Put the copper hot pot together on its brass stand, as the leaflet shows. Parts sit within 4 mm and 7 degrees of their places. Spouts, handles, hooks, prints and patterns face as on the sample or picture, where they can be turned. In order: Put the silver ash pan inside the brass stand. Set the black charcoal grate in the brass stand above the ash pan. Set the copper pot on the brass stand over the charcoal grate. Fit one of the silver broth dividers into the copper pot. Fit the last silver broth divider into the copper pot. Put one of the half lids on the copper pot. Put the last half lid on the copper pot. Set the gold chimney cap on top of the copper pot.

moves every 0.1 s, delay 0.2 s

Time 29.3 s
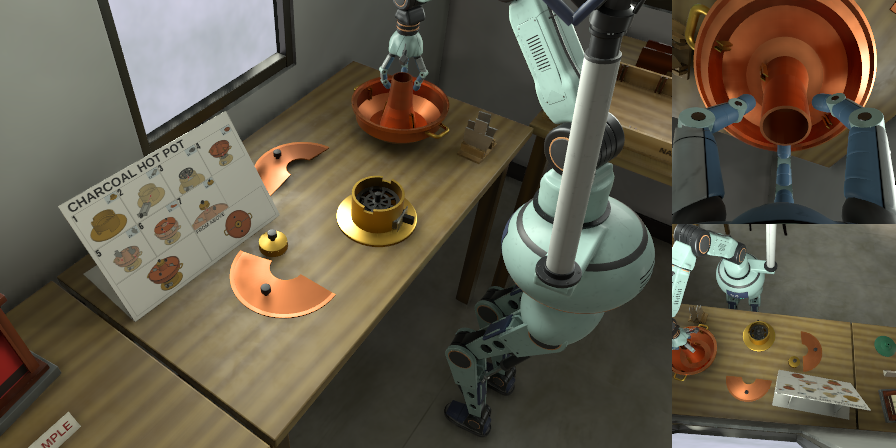C546 R550721610500600500423500564072t500456646i539522647m462522647e593617547

R500504500
hold
hold
Rt500505500i495498500m504497500
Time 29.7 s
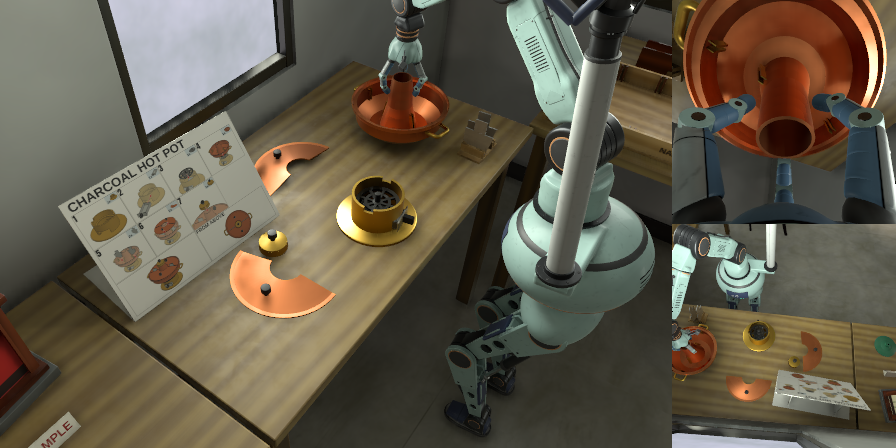C546 R550724610500600500423500564072t500456646i539522647m462522647e592617547

hold
Rt500505500i495498500m504497500
Rt500505500i495497500m505498500
Rt500505500i495497500m505498500
Rt500505500i495497500m501500500
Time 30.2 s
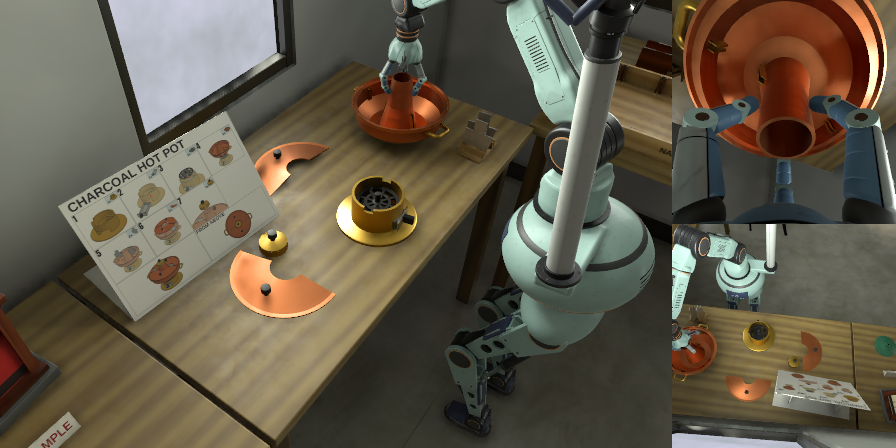C546 R550724610500600500423500564063t500460647i534520647m466519647e592617547

Rt500505500i500500499
Rt500506498i491495497m509495497
Rt500519493i474485489m527484489
Rt500531486i460477477m541477477
R500498500t500534483i457475472m543475472
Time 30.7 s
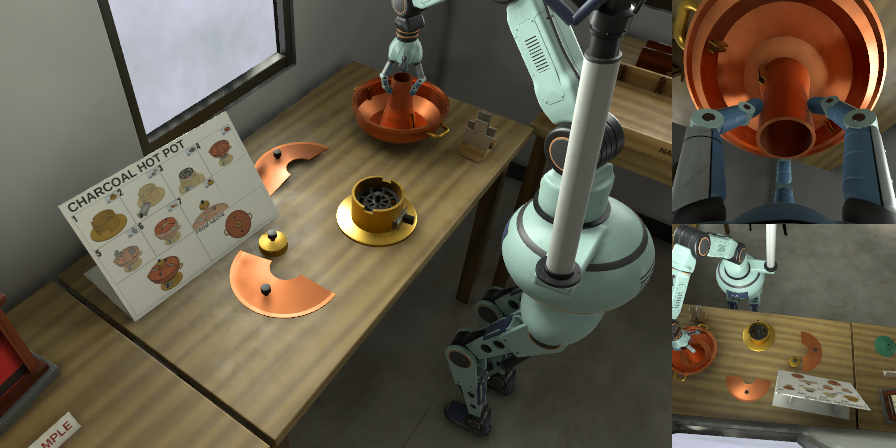C546 R550724610500600500423500564055t500466646i531518646m468518646e592617547

R500492499t500533484m542476473
R500484497500498501500
R497476486500491501500i458476473
R494470472500484500500m543476473
R492471460500477500500
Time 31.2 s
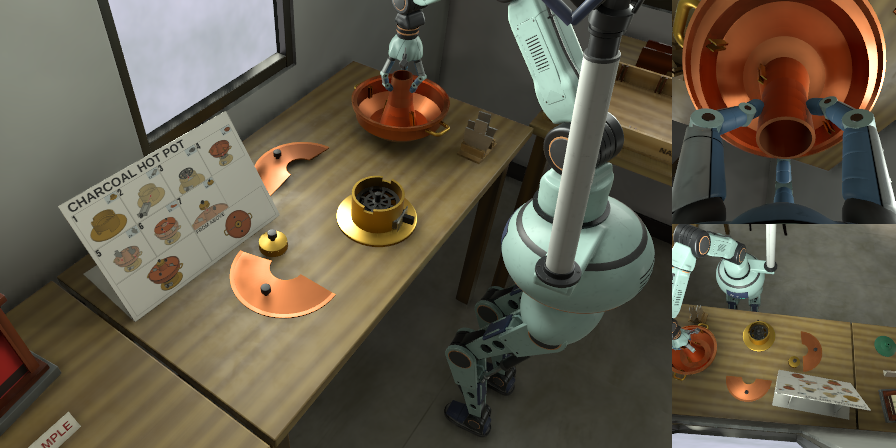C546 R549719608499600500420500559054t500467646i530518646m468518646e594615545

R491475454500473500500
R490479453500472500500
R490479453500472500500
R490478451500472500500
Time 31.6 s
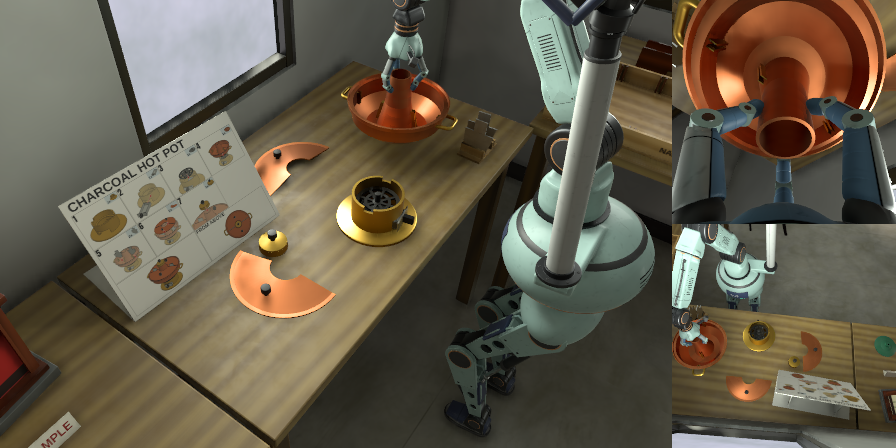C546 R545710589499600501403499525054t500467646i530518646m468518646e597606532

R490478451500472499500
R490479453499472499500
R490480453499472500500
R490481452499472500500
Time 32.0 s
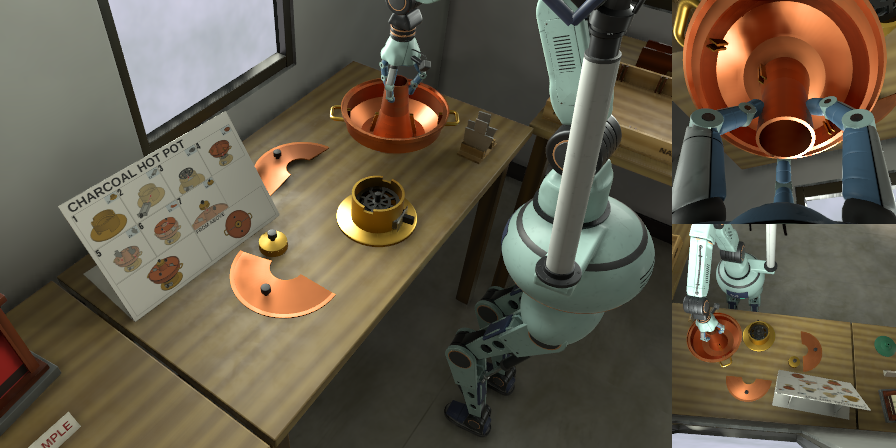C546 R541702568500600501401500483054t500467646i530518646m468518646e602600520

R490484451500472500500
R490489451500471500500
R489492450499471500500m543477473
R489495450499471500500
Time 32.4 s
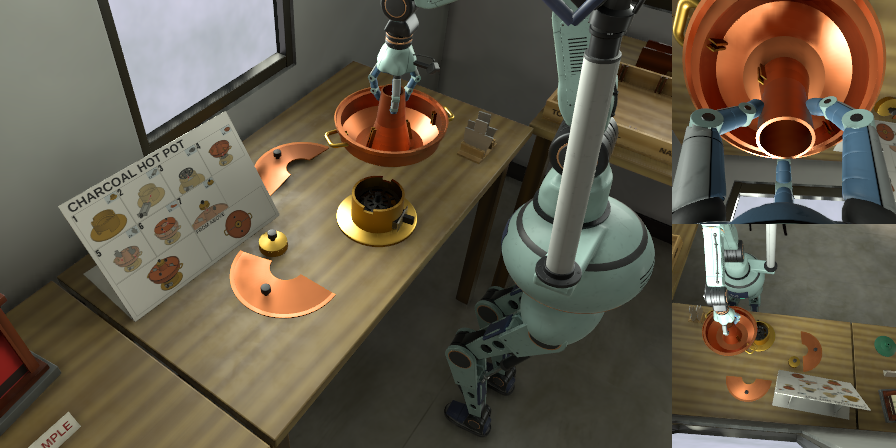C546 R536696547500600501418500443054t500467646i530518646m468518646e608597512

R489497451499471500500
R490500453499473500500
R491502456500475501500
R493501467500481501500
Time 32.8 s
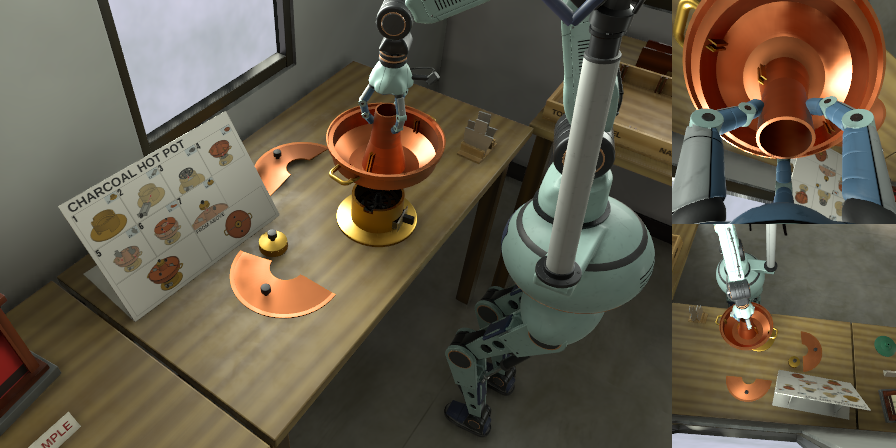C546 R531696526500600500449500414054t500467646i531518646m468518646e608596508

R495500479499487500500
R498499490499494500500
hold
hold
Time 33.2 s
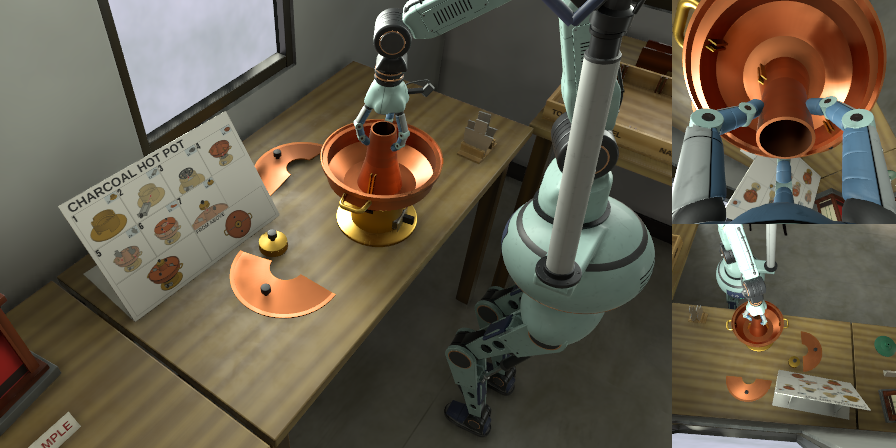C546 R529698515499600500469500405054t500467646i531518646m469518646e607596506

hold
R500503500499499500500
R499510501
R499512501
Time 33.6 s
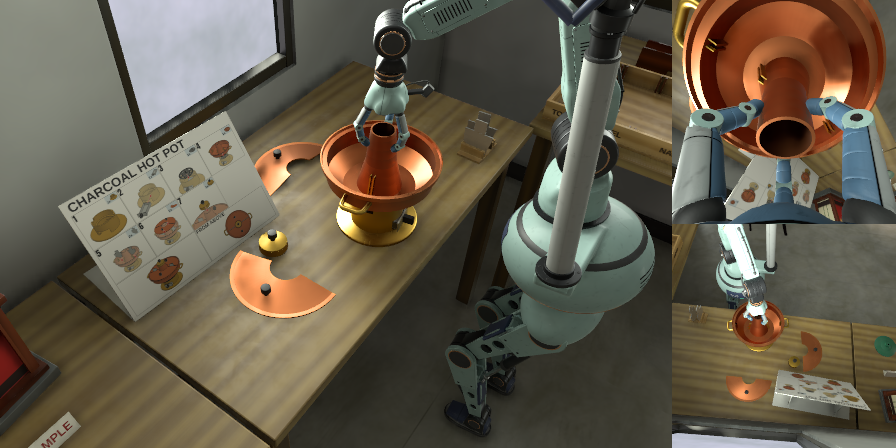C546 R529698515499600499469499405054t500467646i530518646m468518646e607596507

R500509501
R501507500
R501506500
hold
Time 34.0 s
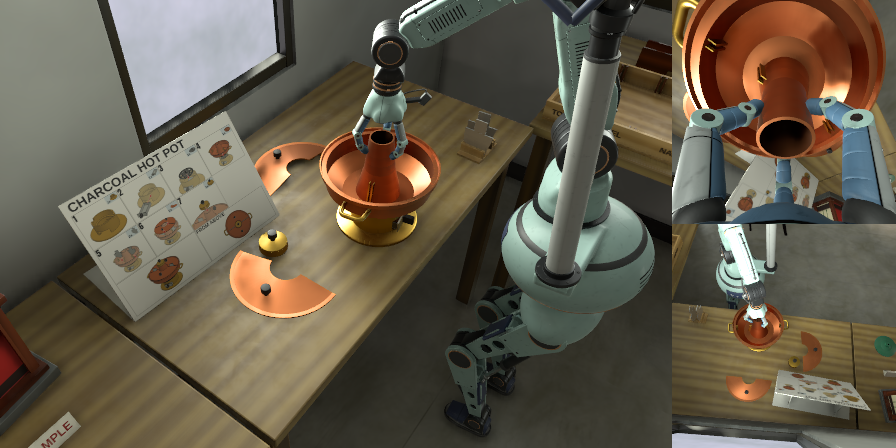C546 R529704516499600499469499405054t500467646i531518646m468518646e604597507

R501499500499499500500i458477473m544478473
hold
R500499499500500500500
hold
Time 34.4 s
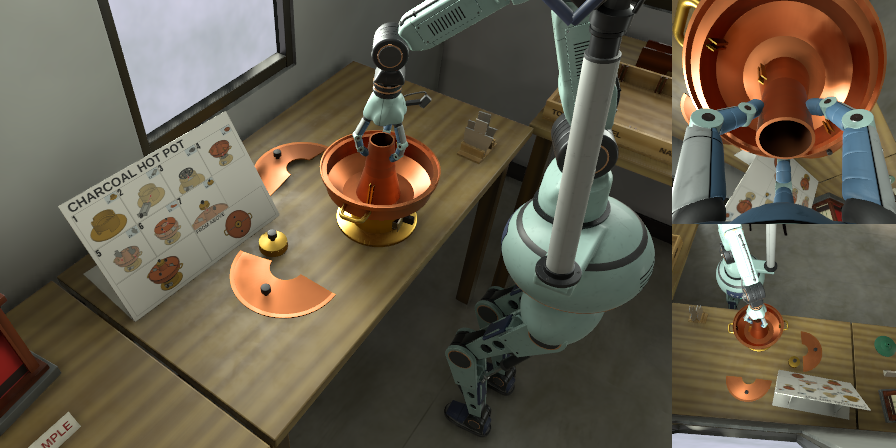C546 R529705516499600499470498405054t500467646i530518646m468518646e604597507

hold
R501502499t500526489i466481482m535482482
Rt500509497i487493496m513494496
Rt500499500i501500500m499500500
Rt500497500i503501500m498501500
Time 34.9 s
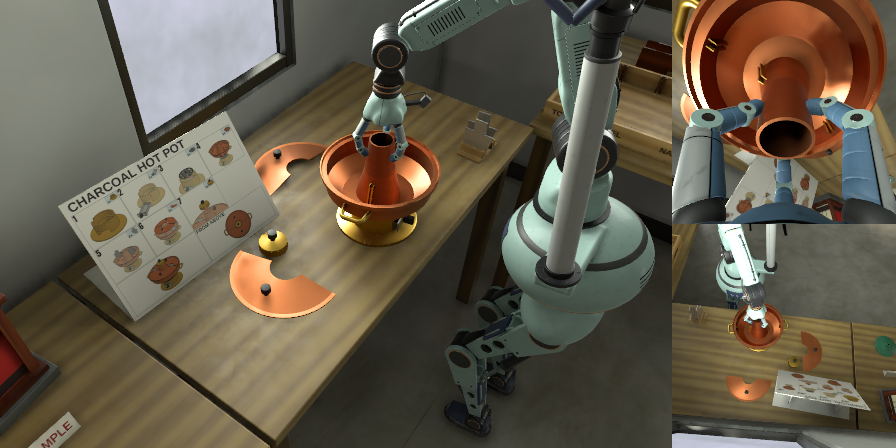C546 R529705516499600499470499405054t500467646i530518646m468518646e603597507

Rt500496500i504502500m496502500
Rt500494500i504503500m497503500
Rt500494501m497503500
Rt500496501i502501500m499501500
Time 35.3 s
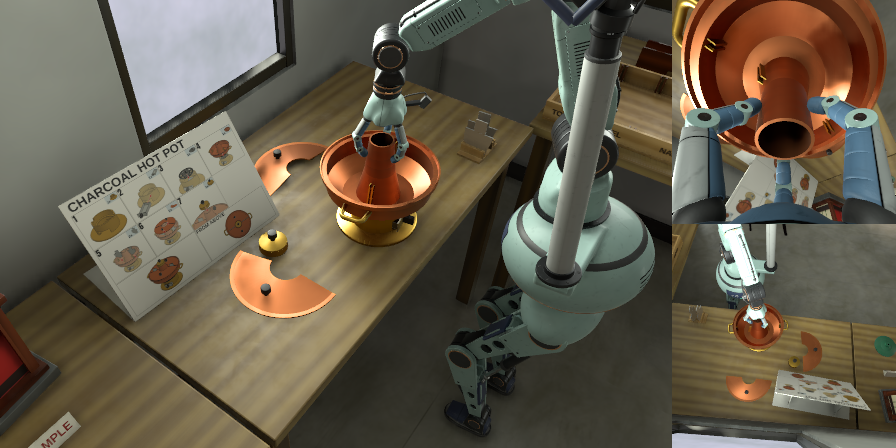C546 R529706516499600499470499405063t500462646i534520646m464520646e603597507

hold
Rm501500500
Rt500501500
Rm501500500
hold
R500499500
R500495500
R500489500
R500481500
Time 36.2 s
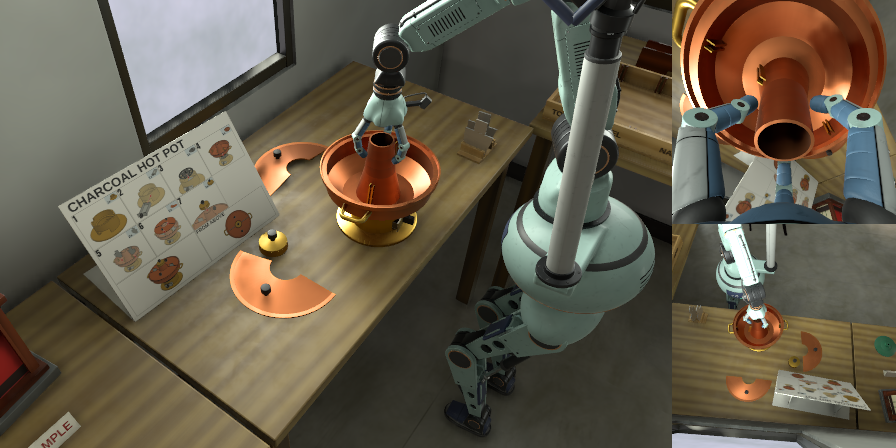C546 R529705516499600499470499405067t500458647i536521646m464521646e604597507

R500477500
R500479500
R500486500
R500492500
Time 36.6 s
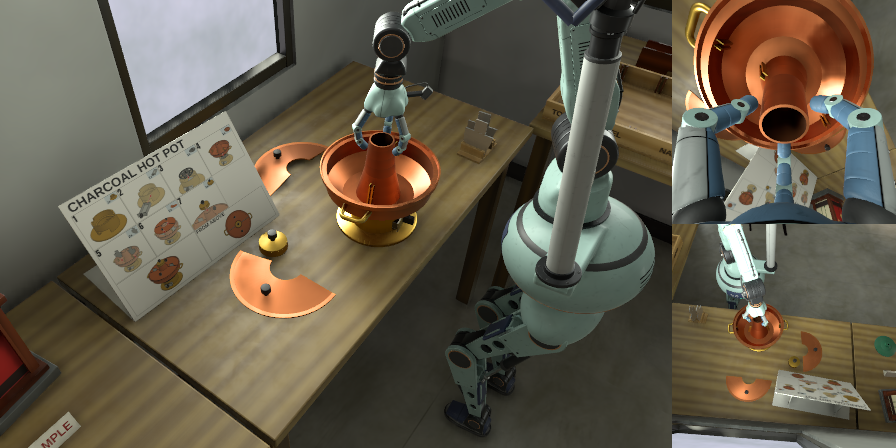C546 R529697516499600499470499405067t500458647i536521646m464521646e608596507

hold
hold
hold
R503498503500505500500t500512500i490494500m510494500
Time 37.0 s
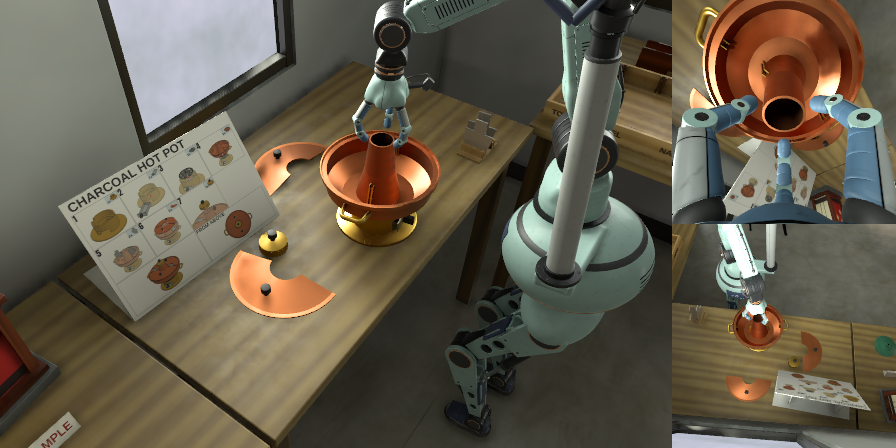C546 R529694516499600499470499405067t500458647i536521646m464521646e608596506

R508494507500512499500
R515491512499520499500t500512500i490494500m510494500
R520489517499526499500t500511500i490494500m510494500
R523489520499531498500t500505500i494497500m508495500
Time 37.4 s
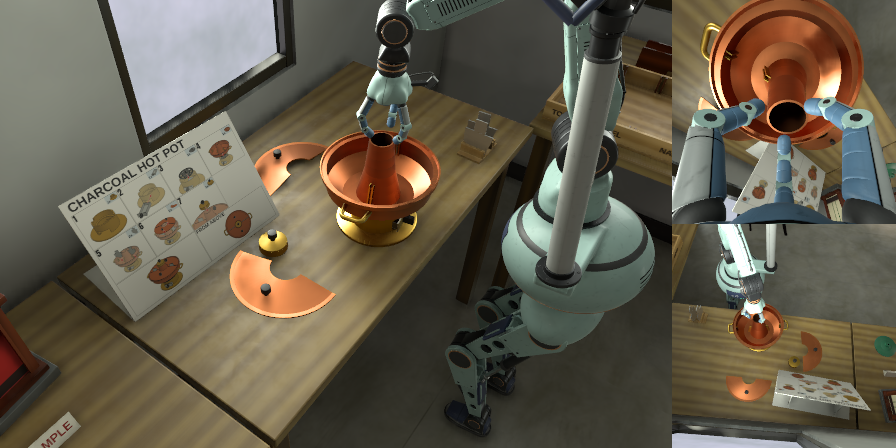C546 R532692519500600498454498411046t500470647i527516646m473516646e612595506

R524491521500533497500t500505500i496498500m504497500
R524494521500533497500t500501500m501499500
R525497522500534497500t500507497i493496497m506496497
R525500521500533497500t500502500i497498500m502499500
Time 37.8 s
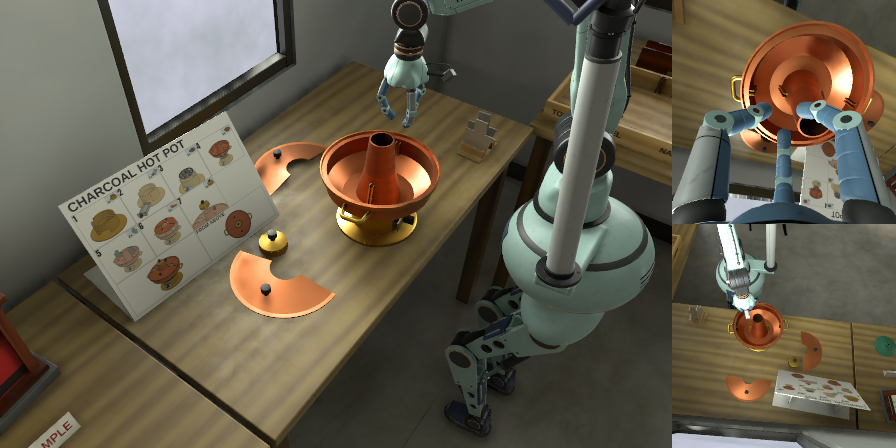C546 R543688528502600497418500443033t500476647i522513646m479512647e619594505

R525501522500534497500t500506498i493496497m507496497
R525503521501533497500t500509497i489493495m512493495
R525506521501533497500t500498501i502501501m499501501
R524508521501533497500
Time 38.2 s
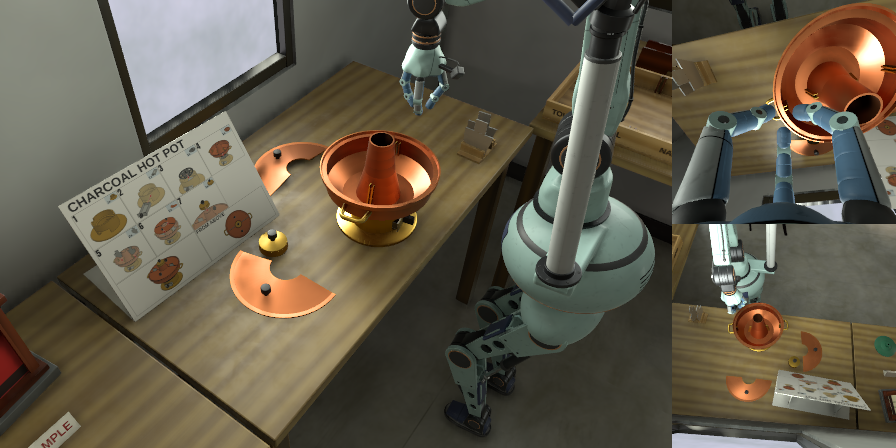C546 R554689537504600496401504490018t500483645i514508644m486508644e624593504

R524510522501533497500m492505504
R524513521502533496500
R524515521502533496500
R524516521502533496500
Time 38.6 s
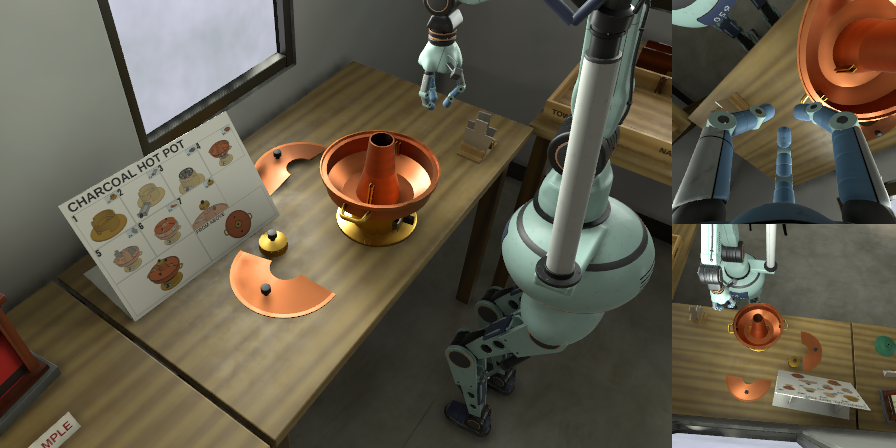C546 R564693546506600494408508539027t500478647i519511646m482511646e624593503

R523517521502532497500
R524518521502533496500
R524518521503534496500
R524517521503533496500
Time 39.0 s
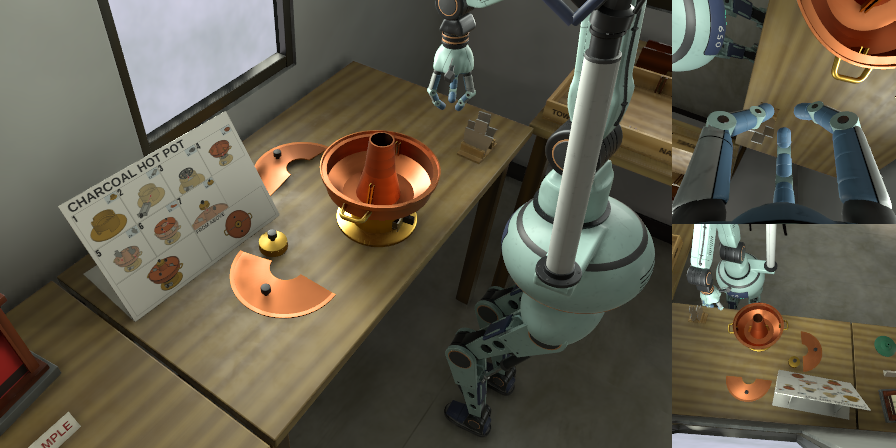C546 R575701555509599493439511579028t500478647i519511646m481511647e621593505

R524517521503533496500
R523517521503532496500
R524518521504533496500
R524517521504533495500
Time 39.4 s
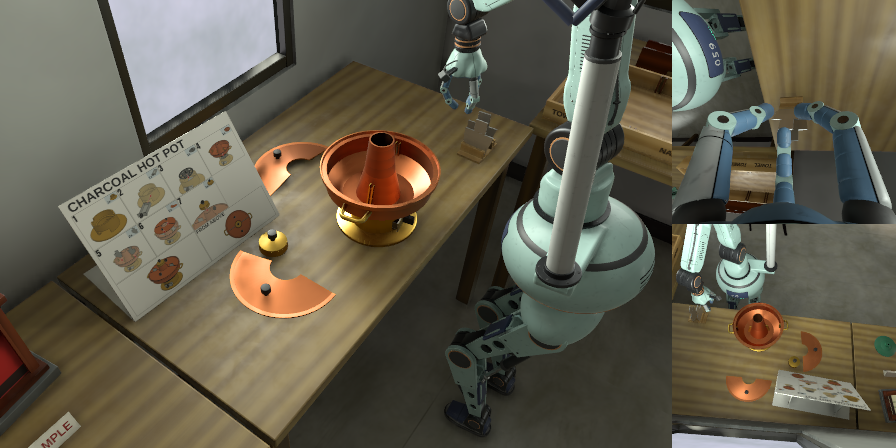C546 R586708564511599492485510598028t500478647i519511646m481511647e618594511

R524517520504532495500
R523517520504531496500
R521515518503529496500
R516511514503522497500
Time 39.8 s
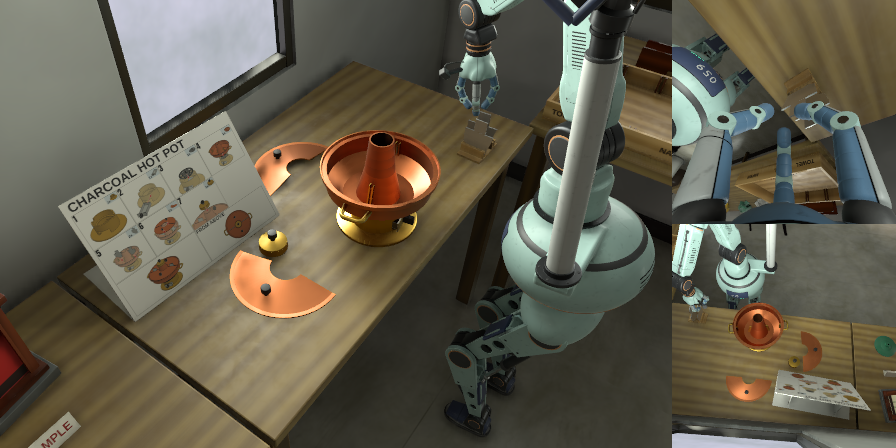C546 R596716573513599491534504594028t500478647i519511646m481511647e615596518

R511508509502515498500
R505504504501507499500
R501501502501502499500
hold
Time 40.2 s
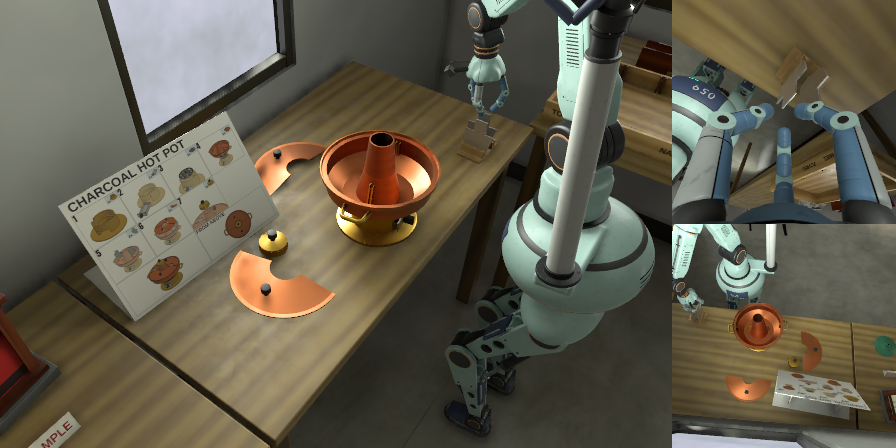C546 R601719577514598490556501583028t500478647i519511646m481511647e614598523

hold
R501508501500502500500
R502516502500504500500
R501520502500504500500
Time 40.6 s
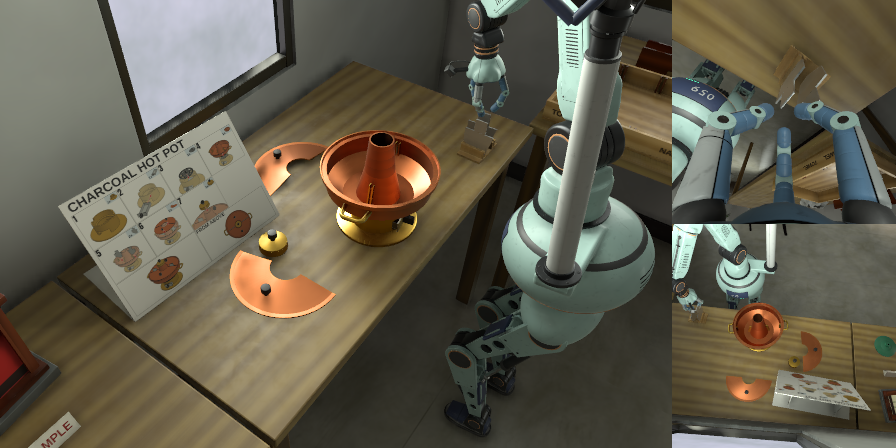C546 R601720577514598490557500582028t500478647i519511646m481511647e614598524

R500521502
R500520501500501500500
R500516500
R500509500
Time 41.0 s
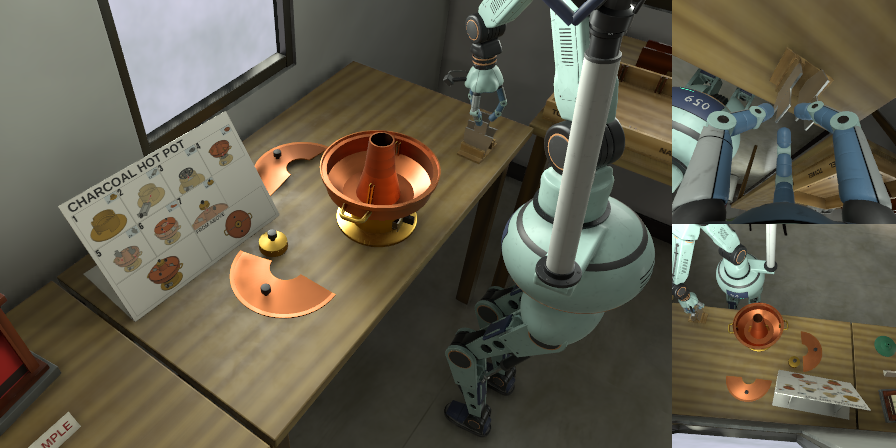C546 R602729578514598489560500580028t500478647i519511646m481511647e611601531

R500503500
hold
hold
Rt500506500i496498500m504497500
hold
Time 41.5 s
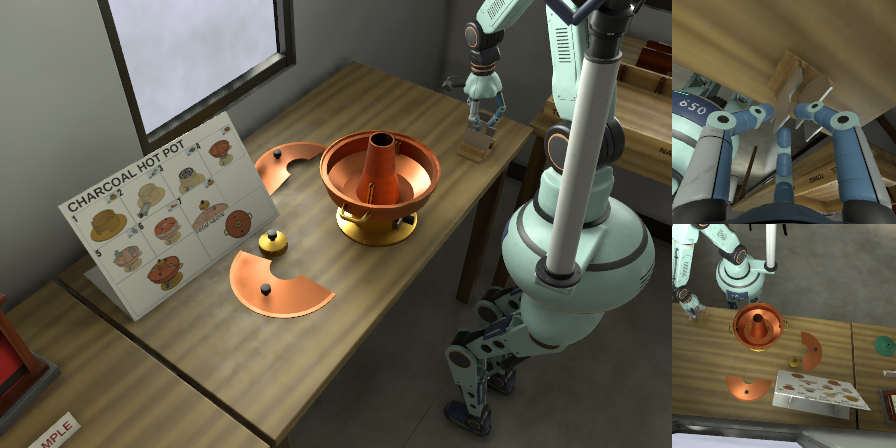C546 R602732578514598489560500580028t500478647i519511646m481511647e611602533

Rm505497500
Rt500506500i496498500m505497500
Rt500505500i496498500m505498500
Rt500505500i496498500m505497500
